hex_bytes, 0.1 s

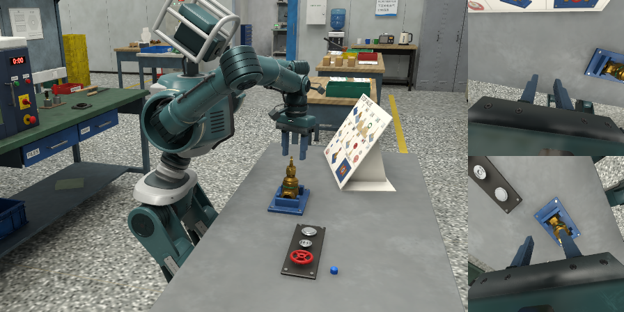R 179 424 1255, 0 100 0, -75 0 66, 52. L 231 423 1587, 0 100 0, -29 0 -96, 32. Base. Camera 1434, 0 32 95, 100 1 0

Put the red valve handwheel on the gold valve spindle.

8DC77385180180469C494800800800800800800B5D800800800
